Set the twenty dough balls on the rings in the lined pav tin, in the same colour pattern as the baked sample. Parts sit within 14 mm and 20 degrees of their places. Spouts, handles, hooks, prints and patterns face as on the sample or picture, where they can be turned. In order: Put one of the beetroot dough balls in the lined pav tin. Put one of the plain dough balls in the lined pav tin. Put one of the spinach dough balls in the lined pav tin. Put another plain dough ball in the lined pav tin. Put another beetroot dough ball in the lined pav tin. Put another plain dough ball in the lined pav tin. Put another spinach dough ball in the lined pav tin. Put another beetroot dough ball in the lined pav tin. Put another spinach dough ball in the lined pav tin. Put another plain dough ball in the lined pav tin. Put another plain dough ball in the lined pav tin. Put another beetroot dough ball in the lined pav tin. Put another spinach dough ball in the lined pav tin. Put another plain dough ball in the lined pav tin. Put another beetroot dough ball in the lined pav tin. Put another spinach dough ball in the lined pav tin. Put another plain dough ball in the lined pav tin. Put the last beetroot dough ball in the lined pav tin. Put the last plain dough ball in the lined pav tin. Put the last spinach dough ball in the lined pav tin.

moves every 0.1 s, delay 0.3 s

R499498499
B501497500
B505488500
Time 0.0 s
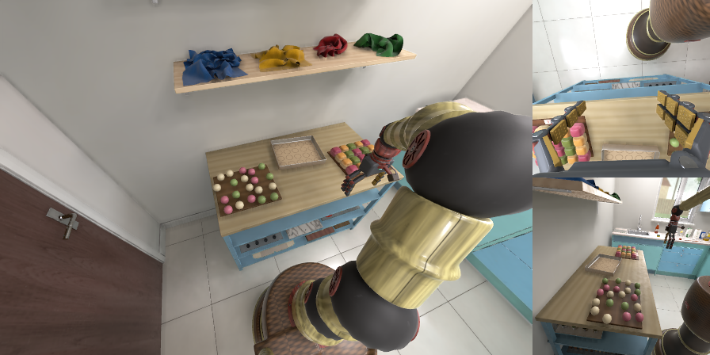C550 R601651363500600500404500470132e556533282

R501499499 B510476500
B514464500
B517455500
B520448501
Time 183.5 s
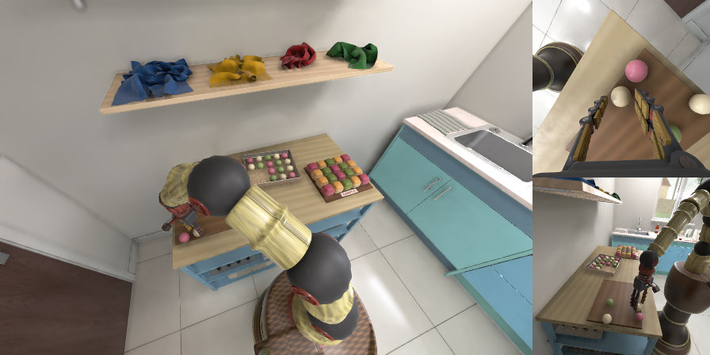C550 R417703339500600500414500552056e483562298

R502501499
hold
hold
R501498500500500500489
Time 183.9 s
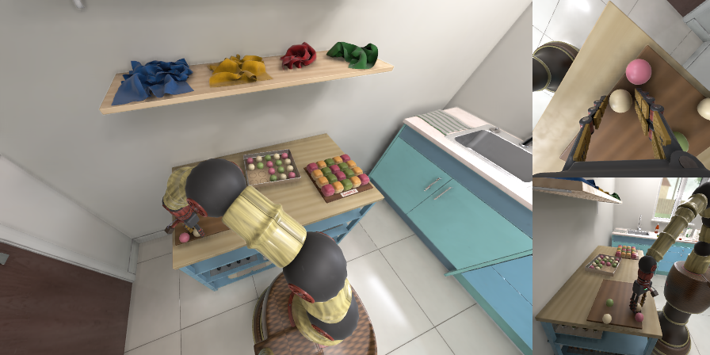C550 R417708339500600500414500552056e481565299

hold
R501498499
hold
R501498499
hold
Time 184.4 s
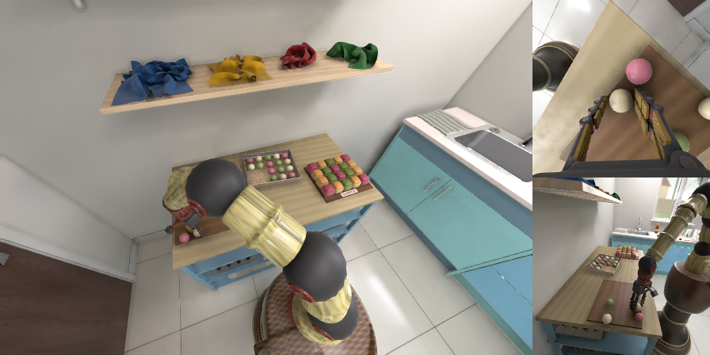C550 R417708339500600500414500552056e481565299

R501498499500500500497
hold
hold
hold
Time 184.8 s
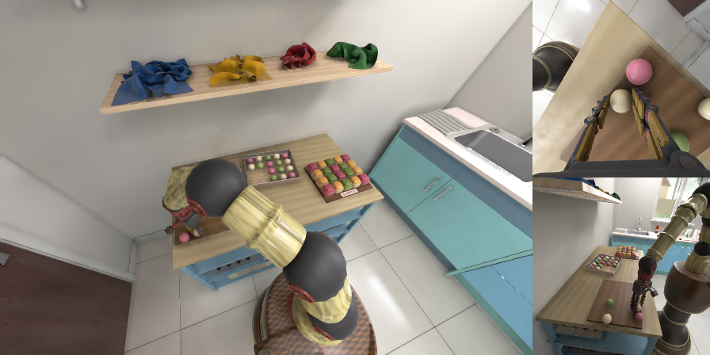C550 R417708339500600500414500552045e481565299

hold
hold
hold
hold
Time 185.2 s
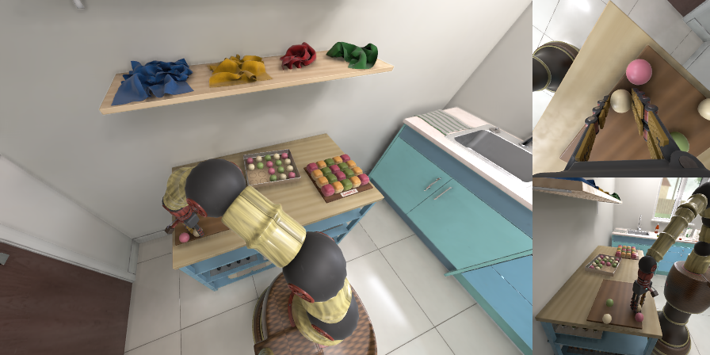C550 R417708339500600500414500552043e480565299

R502498500
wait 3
R502490499
R502480500
R505472505
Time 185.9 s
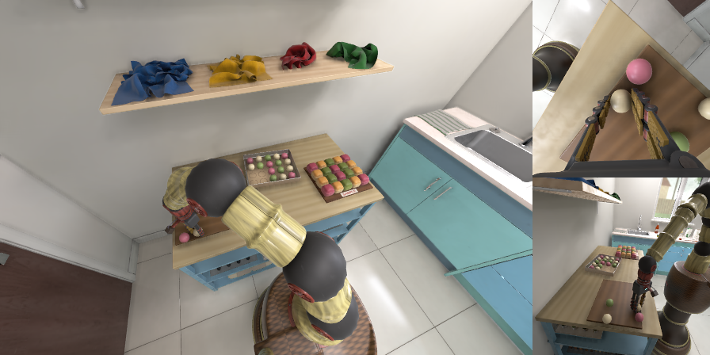C550 R417708339500600500414500552042e481565299

R512470511500499500500
R524478522
R533487533500499500500
R538494539500498500500
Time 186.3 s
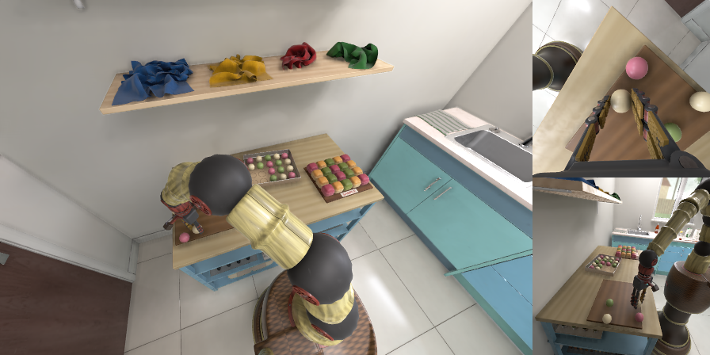C550 R419700340500600500414500551042e484561298

R538496539
R539498538500498500500
R539498538
R539498538501499499500
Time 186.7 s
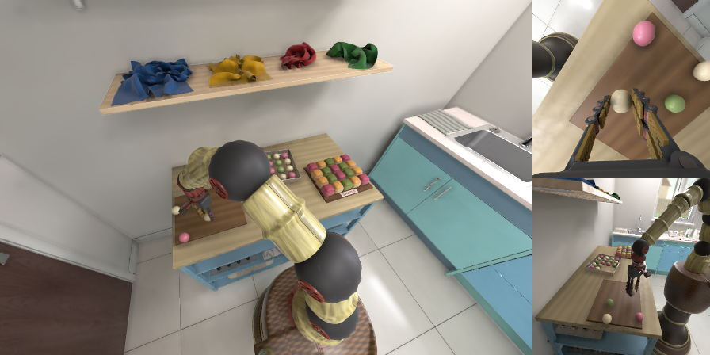C550 R432695355500600500413500549042e492557302

R538498538501498499500
R538498539
R539498539501499500500
R539498539501498500500
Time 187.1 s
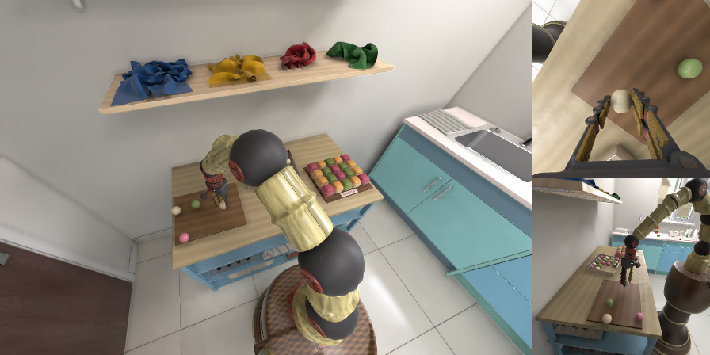C550 R449695372500600499412500547042e499558310

R539498538
R539499538501499499500
R538499539501498499500
R538499539
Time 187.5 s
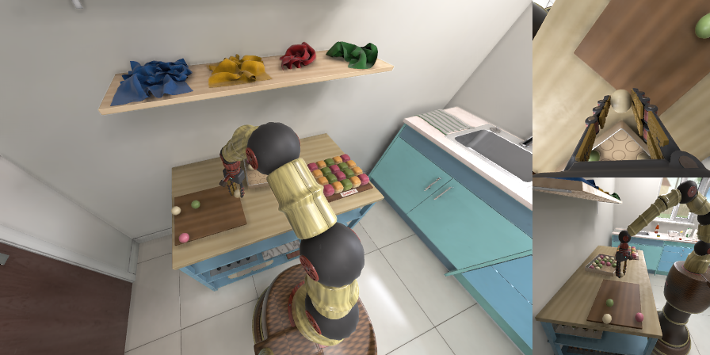C550 R465695389499600499411500545042e507559319

R538499538501499500500
R539501538501498500500
R537503537
R530507530501499500500
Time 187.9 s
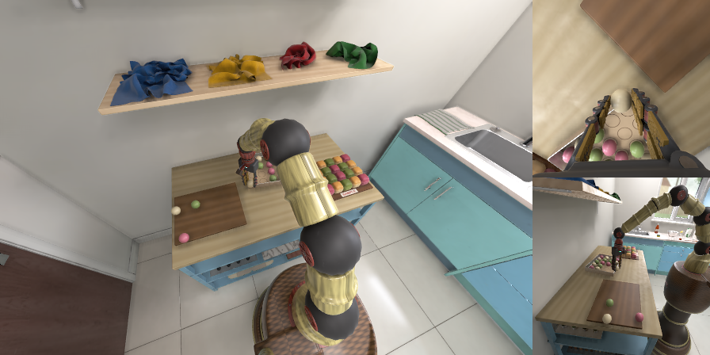C550 R482696406500600500410500543042e514563327

R522510521501499500500
R512507510
R504503502
hold
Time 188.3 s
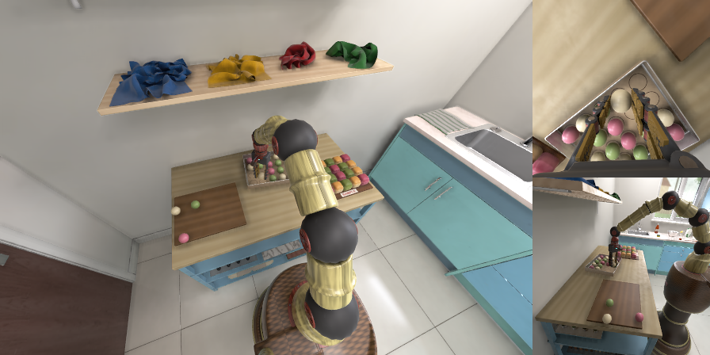C550 R495699421499600500409500541042e520569336

hold
hold
R501499500
hold
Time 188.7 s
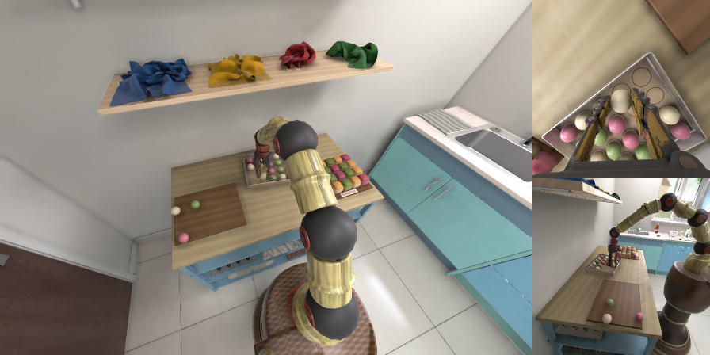C550 R497701423500600500409500541042e521572339

hold
R500506499
R500514498
R500519498
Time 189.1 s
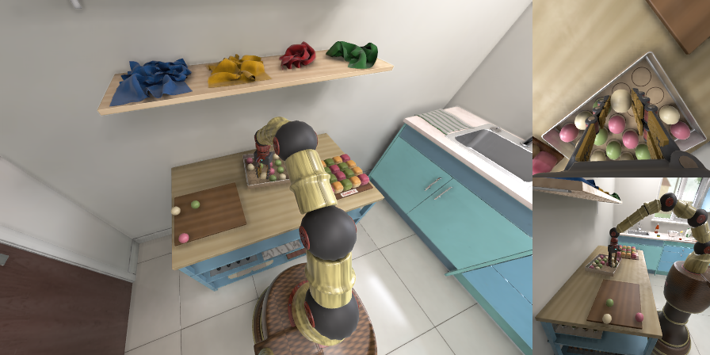C550 R497701423500600500409500541042e521572339

R501517500
R501513499
R501506499500500500509
hold
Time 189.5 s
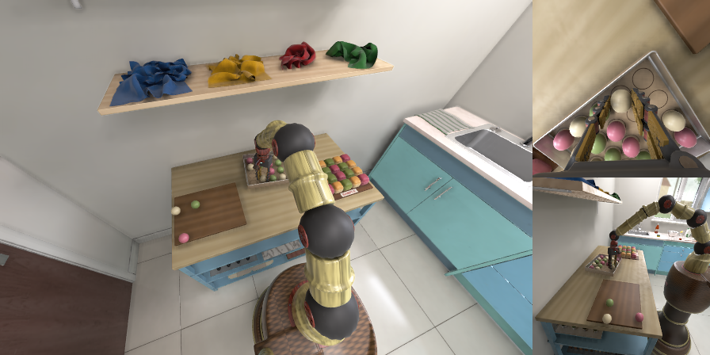C550 R497707423500600500409500541042e521575341

R501499498
hold
hold
hold
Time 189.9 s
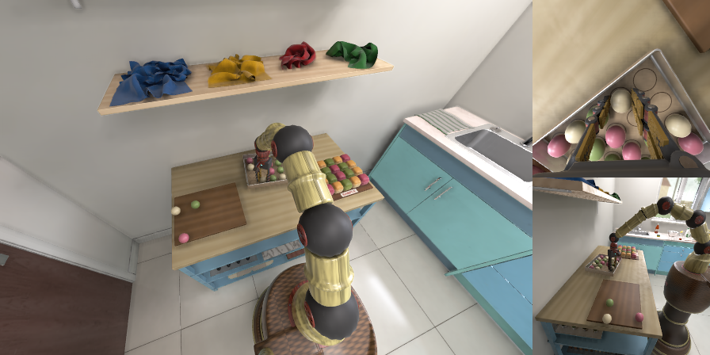C550 R497710423500600500409500541042e520577342

hold
hold
R501489500
R501480499
R497470496500502500500
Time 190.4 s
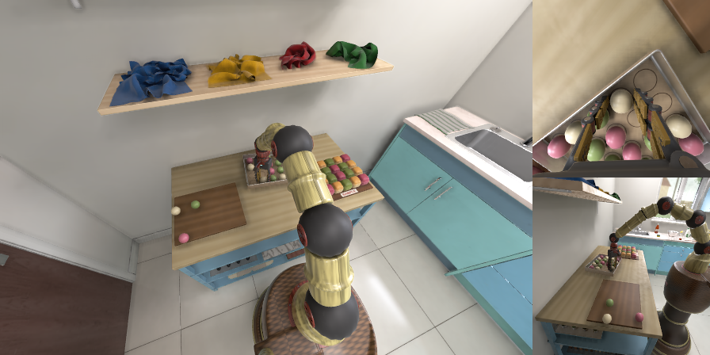C550 R497711423500600500409500541051e520577342

R491467489500505500505
R479473478500510500500
R467483467500514500500
R461491462499515500500
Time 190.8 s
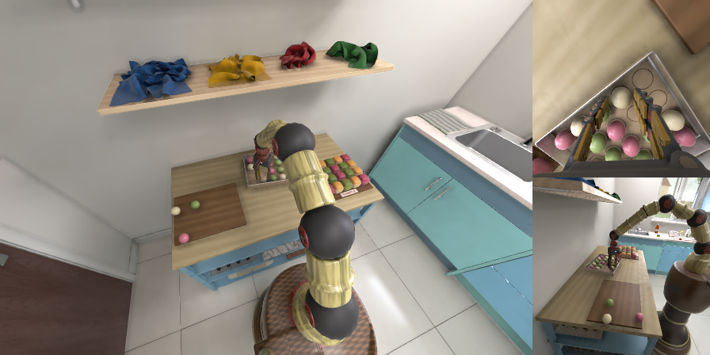C550 R496704422500600500409500542051e520573339

R460495461499515500500
R461498461500516500500
R461498461500516500500
R462499460499515501500
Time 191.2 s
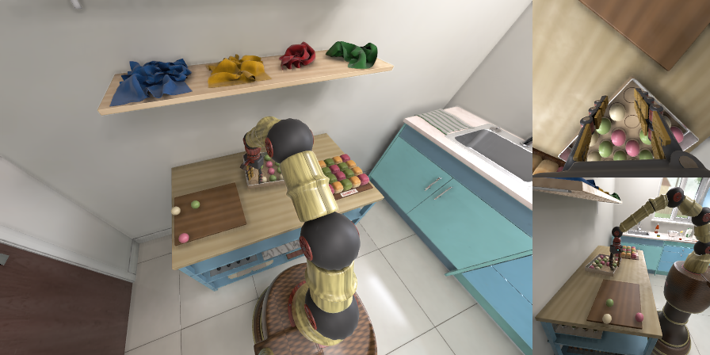C550 R484695410500600501419500558056e515565330

R461498461499515501500
R461498461499516501500
R461498460499516500500
R462499460500515500500
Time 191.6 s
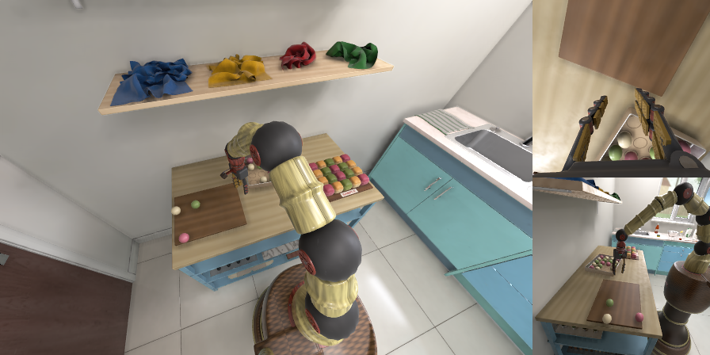C550 R466695393500600501435500576056e508561321

R461498461500515501500
R462498461499516501500
R462498461499516501500
R461499461500516501500
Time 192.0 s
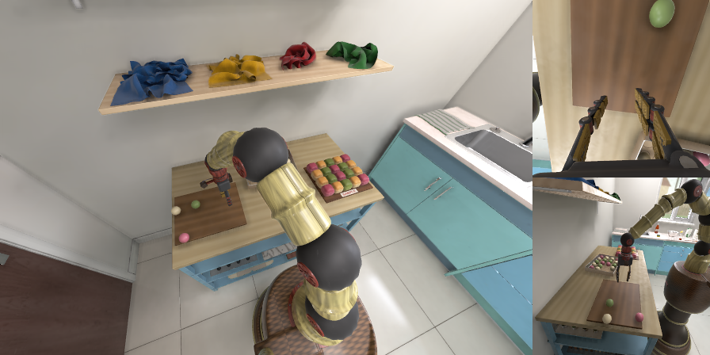C550 R449695376501600501454500589056e500559313

R461499461500515501500
R461498461499515501500
R461498462499516500500
R461499462500516500500
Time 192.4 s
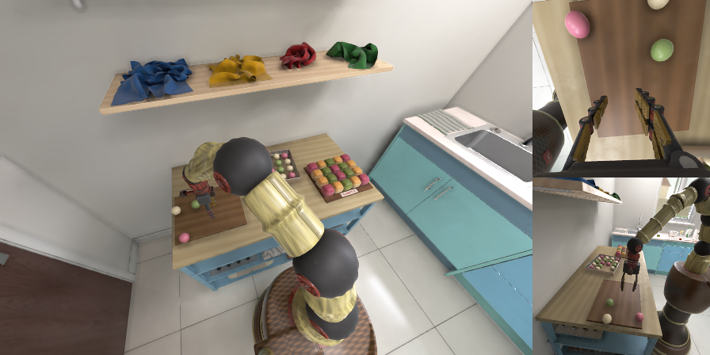C550 R431695359500600501477499597056e492559305

R463501462500515501500
R469503468500513501500
R478504477500510501500
R489504487499505501500
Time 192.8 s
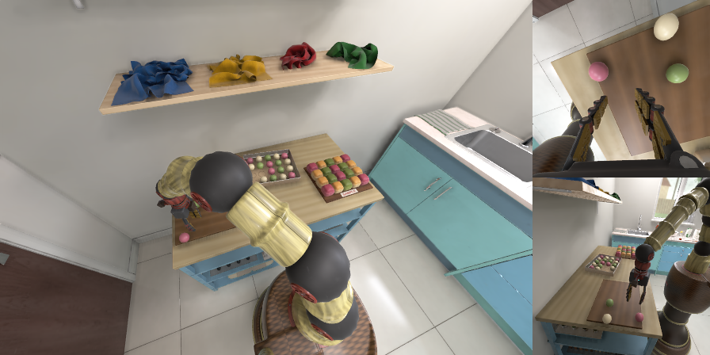C550 R414696342501600501501499600056e483561298

R496501495
hold
hold
R500507498
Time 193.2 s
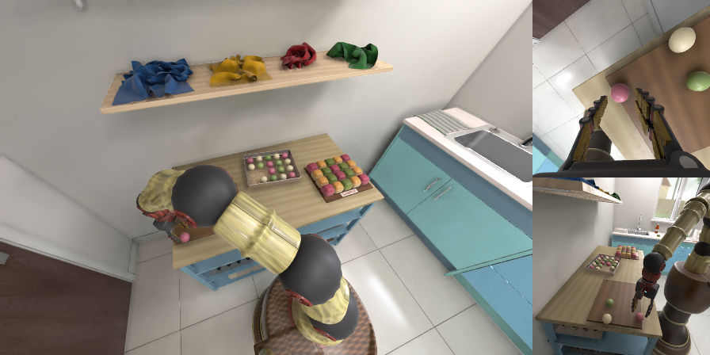C550 R403698332501600501515499599056e477564294

R498516496
R499521497
R500518499
R502513499
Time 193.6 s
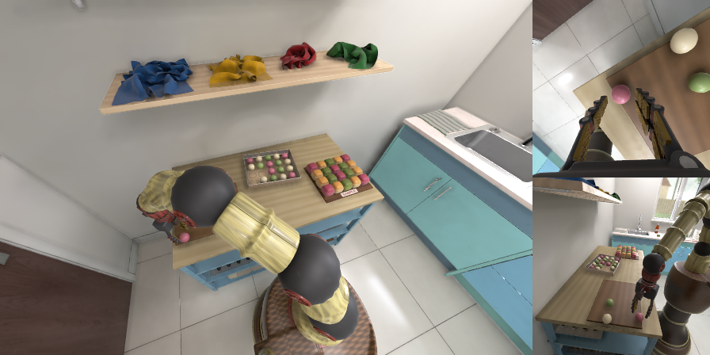C550 R403698332500600500515500599056e476565294

R502505499
R502501499
hold
hold
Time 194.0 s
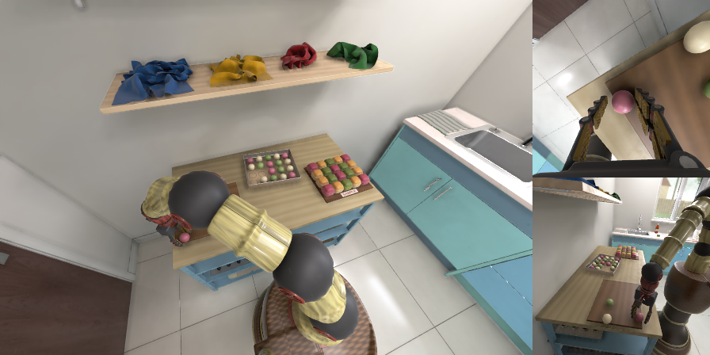C550 R402708331500600500515500599056e473570295

R501498499500500500488
hold
hold
hold
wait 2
